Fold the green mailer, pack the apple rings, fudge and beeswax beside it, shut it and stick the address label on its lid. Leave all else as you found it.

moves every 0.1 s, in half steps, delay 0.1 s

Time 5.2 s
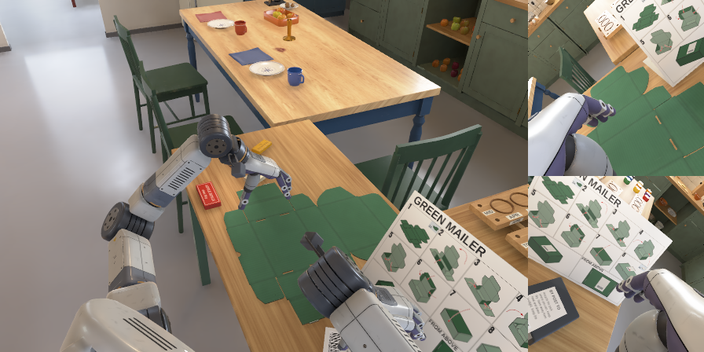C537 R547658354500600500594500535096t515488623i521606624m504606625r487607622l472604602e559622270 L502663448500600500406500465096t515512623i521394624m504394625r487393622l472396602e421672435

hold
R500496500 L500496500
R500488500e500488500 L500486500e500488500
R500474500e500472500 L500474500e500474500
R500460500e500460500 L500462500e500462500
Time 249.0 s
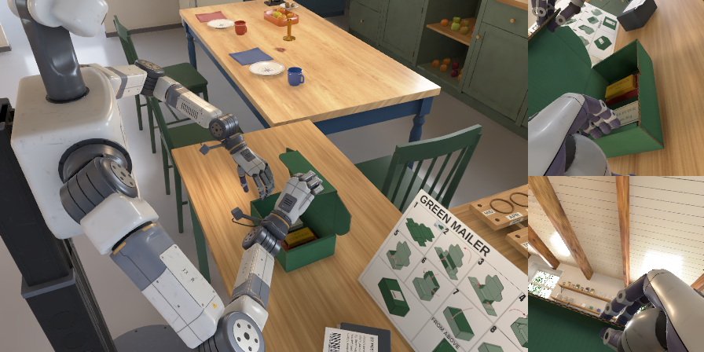C537 R530669471555527579528405513007t517534624i527554626m504557625r487557623l474555610e486663350 L494706507513599489430517569060t515490625i521415626m504415625r488415622l473413609e408640576

R498536495497500508500t498473500i497533498m501531499r501534497l499533498
R499538498t499481499i496524499m501527497r501528496l501528497
R502540499497500508500t499490500i497511500m501522496r501511498l500513498 Lm500498502
R503540503495500509500i497501501r500498500l499502501
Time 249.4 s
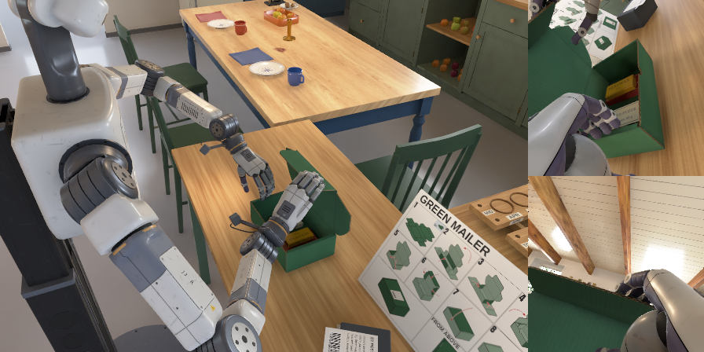C537 R529675470554530579532406514064t515510624i524588625m505590623r488591620l474590607e484664350 L494706507513599489430517569060t515490625i521415626m504416625r488415622l473413609e408640576

R505538502496500511500i496497501m499501501r500495502l498498501
R508540503495500509500i496496501m499492503r500493501l498497502
R508538503497500508500i496496500m499490503r500491501l499495502
R506530504i498496500m500493502r500489501l499494502
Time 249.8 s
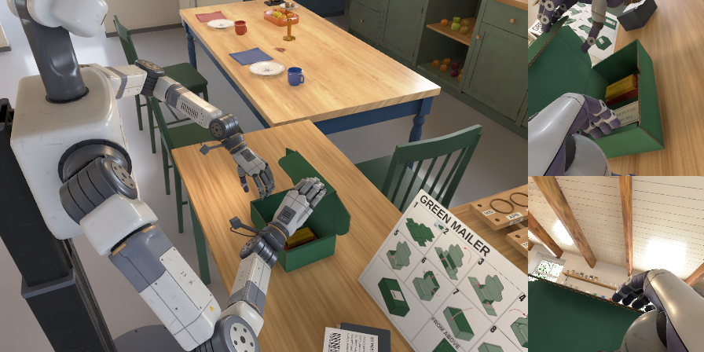C537 R530680471553533578535408515064t515509625i520585626m504590625r488593621l472590609e484666351 L494706507513599489430517569060t515490625i521415626m504415625r488415622l473413609e408640576

R496522495498500505500i500498500m500493501r500487501
R473514479i502500500m500492500r499486501
R453506457496500506500r499485500
R444496437494500507500m500495499r499487499e478464435
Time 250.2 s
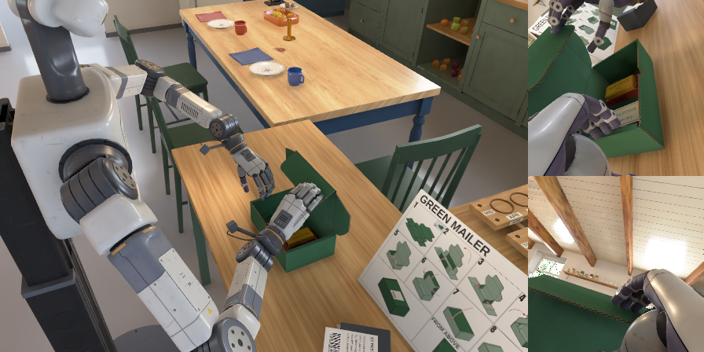C537 R524681466553534578536408516059t515509625i521584626m504583626r487585622l472585610e481664347 L494706507513599489430517569060t515490625i521415626m504416625r488415622l473413609e408640576

R464492428488500507500m500501500l500501499
R517492429477500512500l501502499 Lm500498503
R566492436467498514500m500503500r500502500
R590490441463498514500r500507500l500501500
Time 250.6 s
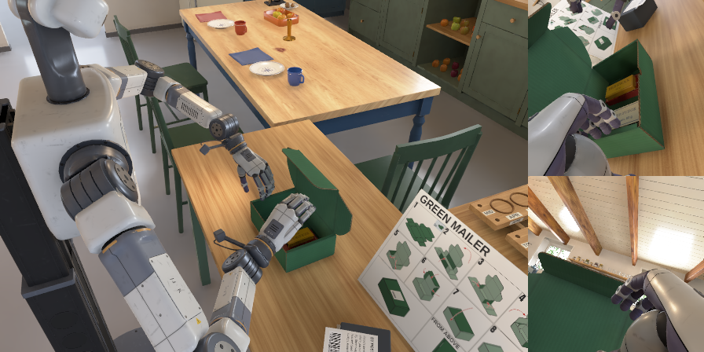C537 R525680452550549572542414529060t515509625i521584626m504584625r487577621l473587609e480651333 L494705507513599489430517569060t515490625i521415626m504416625r488415622l473413609e408640576

R592492447461500515500r500508500
R594492446461500515500
R593494448463500516500e520428487
R592494456467500514500e530430500 Lm499497502
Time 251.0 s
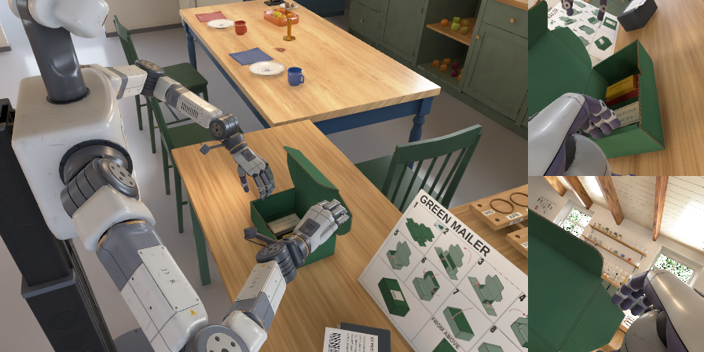C537 R543679440543571556550430551060t515509625i521584626m504584625r487584621l472587609e483636328 L494705507513599489430517569060t515490625i521415626m504416626r488415622l473413609e408640576

R590494472471500513500e539442514
R591496504480500509500e549466533
R591498533487500506500
R578502549 Lm500496501
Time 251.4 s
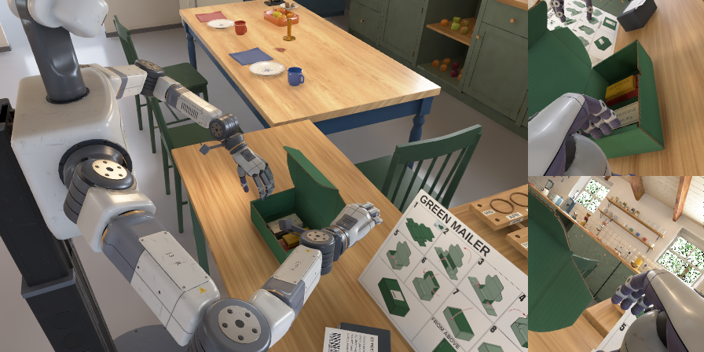C537 R561678439538581544554442561060t515509625i521584626m504584625r487585621l472587609e493628334 L494705507513599489430517569060t515490625i521415626m503416626r488415622l473413609e408640576

R556502543
R531502526
hold
Lm500497502
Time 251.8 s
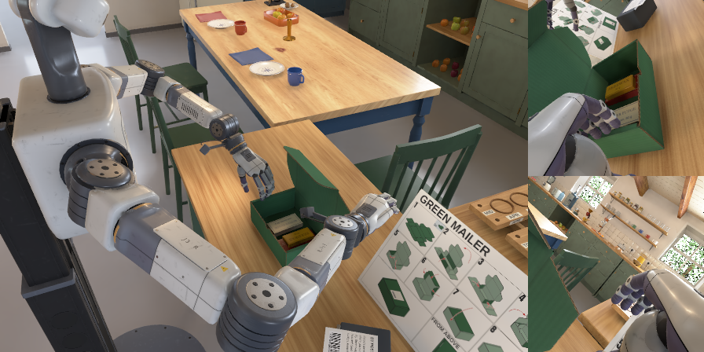C537 R569678445538582543554443562060t515509625i521584626m504584625r487585621l472587609e499627341 L494706507513599489430517569060t515490625i521415626m504415625r488415622l473413609e408640576

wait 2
Lm500497503
R503504501
hold
R503504501
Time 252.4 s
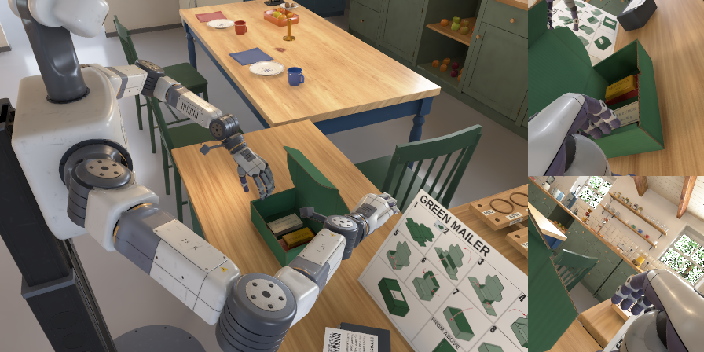C537 R568678445538582543554443561060t515509625i521584626m504584625r487585621l472587609e499628341 L494706507513599489430517569060t515490625i521415626m504416625r488415622l473413609e408640576

hold
hold
R501502506
R497504528500498500500 Lm500496502
R491504550
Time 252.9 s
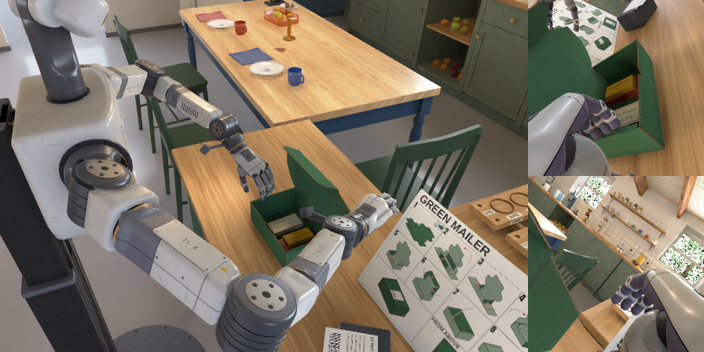C537 R568678447538582544554442562060t515509625i521584626m504584625r487585621l472587609e499628342 L494706507513599489430517569060t515490625i521415626m504416625r488415622l473413609e408640576

R488502553500498500500
R486502543500498500500
R477502521
R464502503
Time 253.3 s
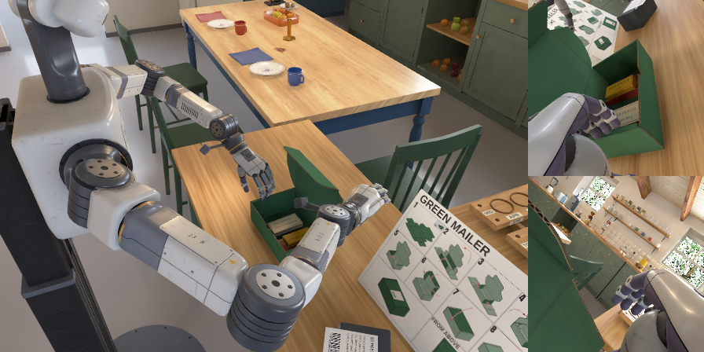C537 R564678455537582544553442562060t515509625i521584626m504584625r487585621l472587609e502629346 L494706507513599489430517569060t515490625i521415626m504415625r488415622l473413609e408640576

R454502494e486496478
R448502501501498502500t501500499e490492482
R447500514502488510500e499482492
R449500529503476523500t505501500e507474501
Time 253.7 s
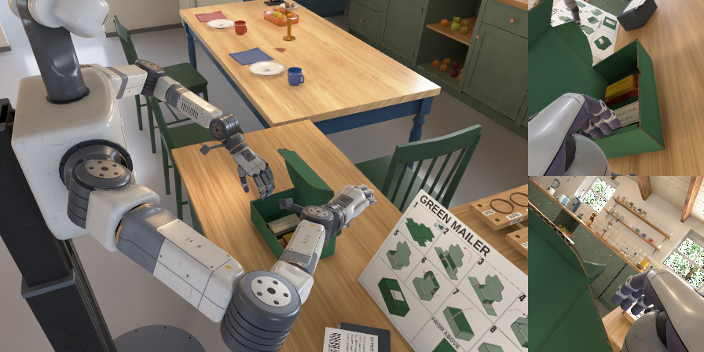C537 R554678454534582545552443564062t511508624i521584626m504584625r487585621l472587609e500627343 L494706507513599489430517569060t515490625i521415626m504417625r488415622l473413609e408640576

R458502538504462535500e526448524 Lm500495503
R468502542505452546500t506503501e540430546 Lm500495503
R483500540504452549500t505503500e547422567 Le505504498
R489500540501456548500t505504500e548438580 Lm500495502
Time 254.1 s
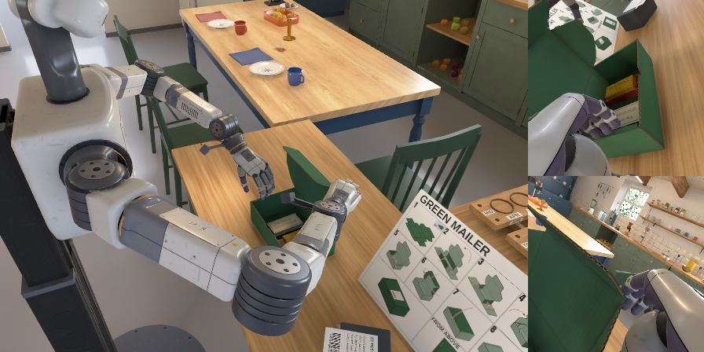C537 R545679462495585552545455577062t514507624i521584626m504584625r487585621l472587609e507615351 L494705507513599489430517569060t515490625i521415626m504416625r488415622l473413609e408640576

R499498542502470534500t505504500e537466575
R502504540499480522500e526486565 Lm500494502
R500504535500490511500t503505501e517498545
R496504530
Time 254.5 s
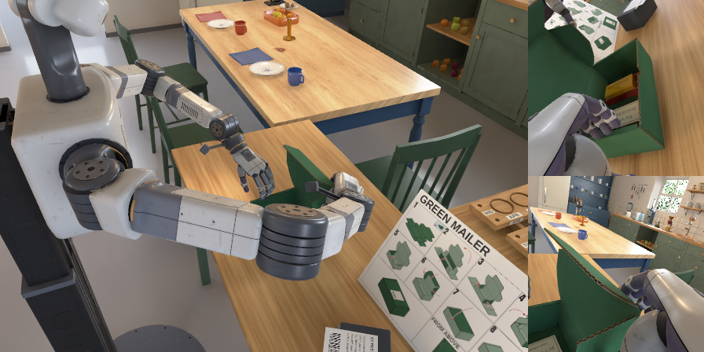C537 R544679470472582550539463584062t517507624i521585626m504584625r487585621l472587609e513611364 L494706507513599489430517569060t515490625i521415626m504416625r488415622l473413609e408640576

R494502522t502506500 Lm500494502
R494502516t501505500
hold
R503502503
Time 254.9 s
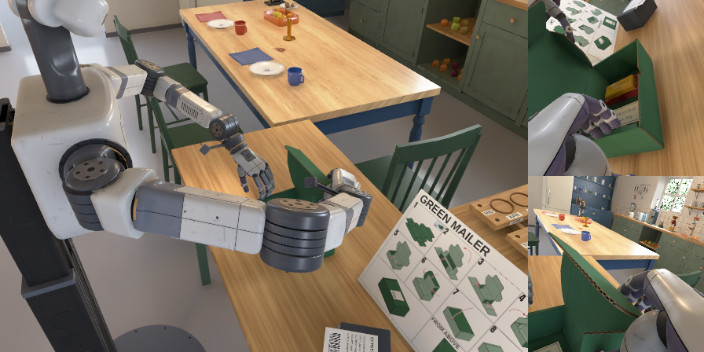C537 R542679473472582550539462584059t517510625i521584626m504584625r487585621l472587609e514611366 L494706507513599489430517569060t515490625i521415626m504415625r488415622l473413609e408640576

R511502486t500503500
R519502468 L498512501m500495503
R527502451 L500486500
R528502444t499502500 L501456502502496504500
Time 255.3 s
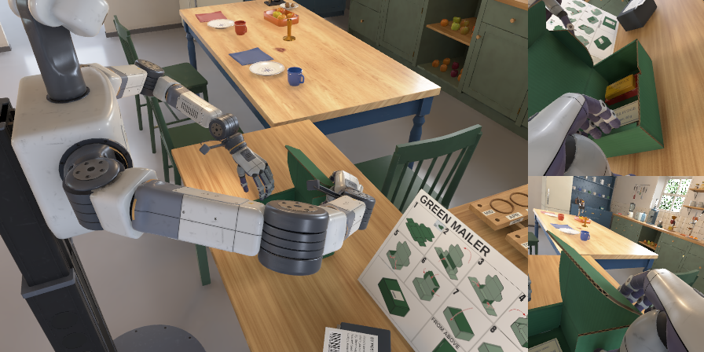C537 R545679467472582550539462584058t517511625i521585626m504584625r487585621l472587609e512611363 L493705508512599490429515569062t515490625i521415626m504412627r488415622l473413609e408639576

R528496433t498501500 L510434518498484495500m500501500
R518490422t498499500 L510432537494472487500m500504498
R488492413t499498500 L512444553491462480500m500505498
R458502409t500497500 L512458558490460476500m500503498
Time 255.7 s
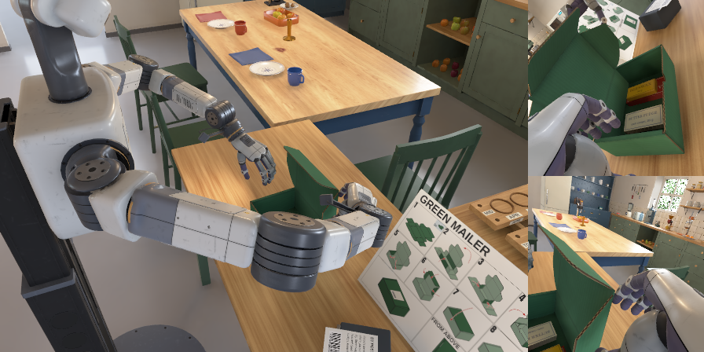C537 R548677452472582550539462584058t515511625i521584626m504584625r487585621l472587609e508609353 L496692514521597489420524555061t515490625i521415626m504414626r488415622l473413609e400635578

R438512407497498499500t500498500 L516466561491458474500
R428518416496496495500e441506415 L517468560491458474500
R430530443487486484500e454508439 L519468559491458475500
R435542472478476475500e476504471 L520468561491458475500
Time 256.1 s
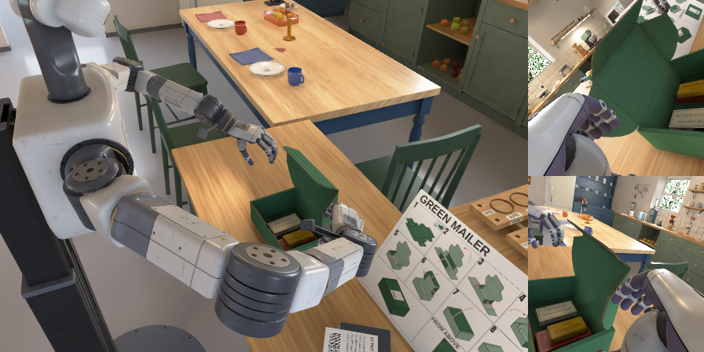C537 R534681435474585546535464587060t515510625i521584626m504584625r487585621l472587609e497610337 L500685526541591492414542528060t515490625i521415626m504416625r488415622l473413609e388639578

R447546499472470466500e503494503 L533470562491458474500
R455548513471470464500e513492516 L549472562490462476500
R462550519471470464500e524490529 L572482549493472484500
R467554519472472466500e531486541 L588492536498484490500
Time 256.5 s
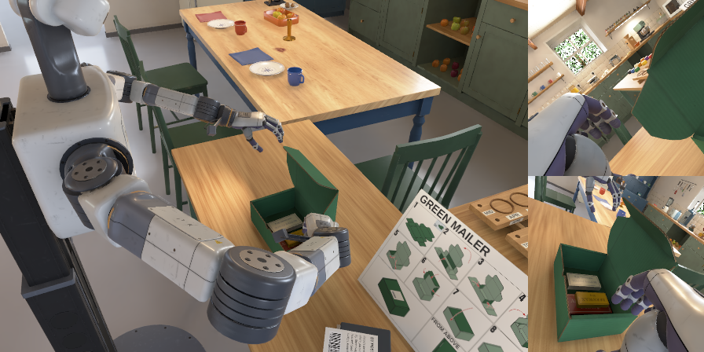C537 R525691436489596524508477597060t515510625i521584626m504584625r487585621l472587609e499609339 L510679538556583498417556503060t515490625i521415626m504416625r488415622l473413609e387649573

R487548530481478476500 L591494524500494496500
R505546537490488487500 L573500516
R511532526496496495500 L540502507
L513500501
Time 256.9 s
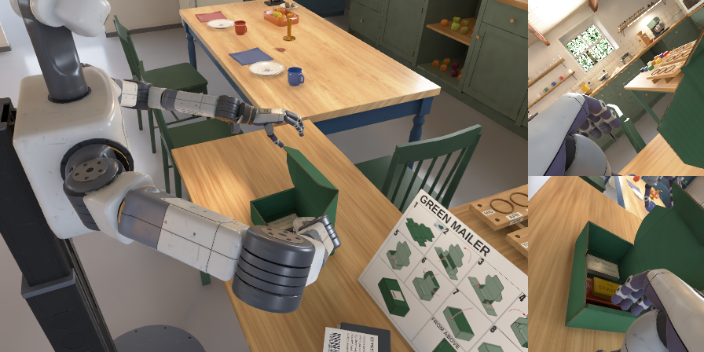C537 R525700441499599514495486599060t515510625i521584626m504584625r487585621l472587609e506608349 L525678542557582500418557501060t515490625i521415626m504416625r488415622l473413609e399652571

L499498498
R497498499
hold
Le498510495
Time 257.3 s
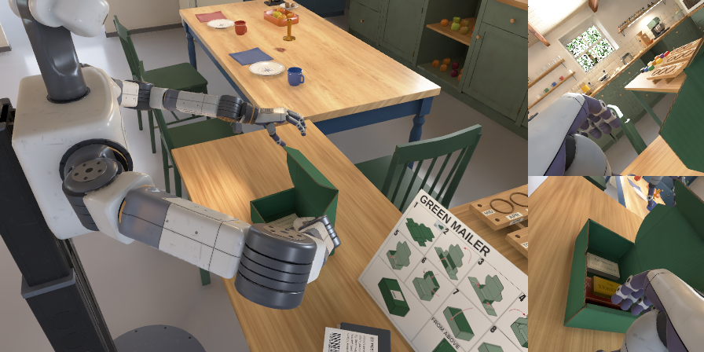C537 R525700441499599514496486599060t515510625i521584626m504584625r487585621l472587609e506608349 L525678542557582500418557501060t515490625i521415626m504416625r488415622l473413609e400653571

Le495530485
Le495546474
Le494554466
Le496554460
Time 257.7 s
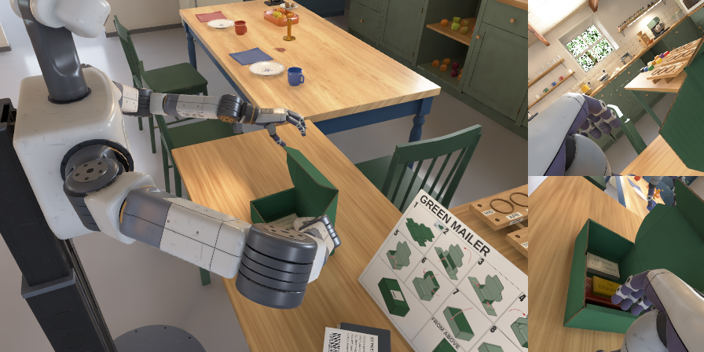C537 R525700441499599514496486599060t515510625i521584626m504584625r487585621l472587609e506609349 L525678542557582500418557501060t515490625i521415626m504416625r488415622l473413609e398660567

Le498556455
L502500499e501558452
Le505558446
L499500498e505548452
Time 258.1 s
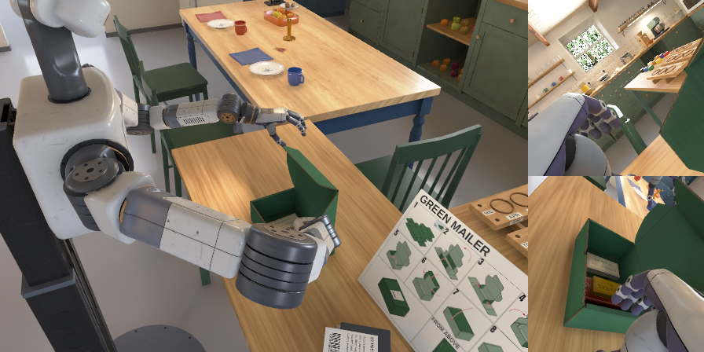C537 R525700441499599514496486599060t515510625i521584626m504584625r487585621l472587609e506609349 L525678542557582500418557501060t515490625i521415626m504416625r488415622l473413609e399672557

Le501526473
hold
L501500502
hold
hold
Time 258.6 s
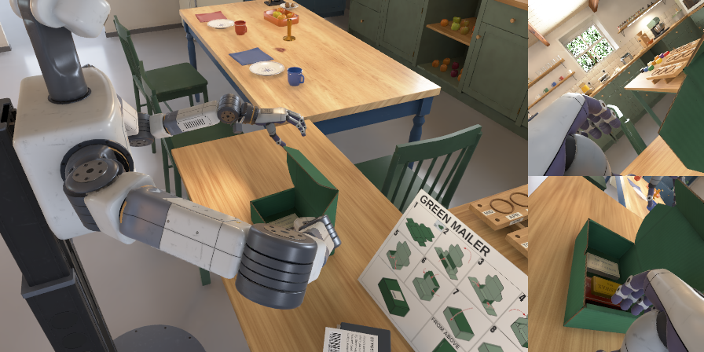C537 R525700441499599514496486599060t515510625i521584626m504584625r487585621l472587609e506609349 L525678542557582500418557501060t515490625i521415626m504416625r488415622l473413609e399675554

R499518503 L514500472
R496536506 L525500448
R496542506 L530500439
R501532502 L522500451
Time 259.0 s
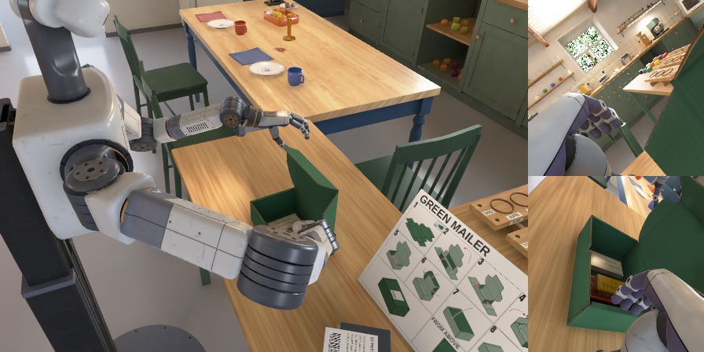C537 R524705442499599514496486599060t515510625i521584626m504584624r487585621l472587609e507612350 L529678534557582500418557501060t515490625i521415626m504416625r488415622l473413609e404679548

R500520500 L498500461
L477500468
Rm499501503 L469502468
L469502459498502501500
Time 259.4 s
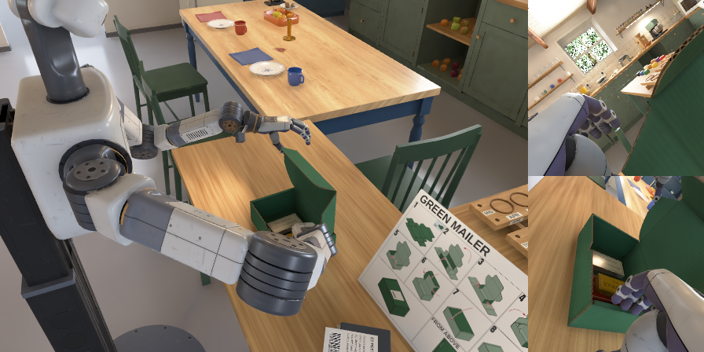C537 R524706443500599516495484599059t515510625i521584626m505583623r487585621l472587609e506614350 L525678527558582500418558501060t513491625i521415626m504416625r488415622l473413609e403682544

L478502449490512507500t503500499
Rm499503504 L490502441481524512500
Rm499504504 L502502445471538519500t507499500
Rm499505504 L512502453463546525500
